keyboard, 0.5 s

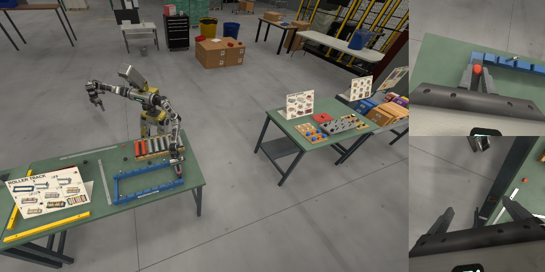R -968 998 1343, 1 100 0, 82 0 -57, 110. L -169 1203 779, 20 82 -54, -94 0 -35, 21. Base. Camera 1314, 2 71 71, 100 -3 0

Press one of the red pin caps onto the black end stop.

L> f12 x21
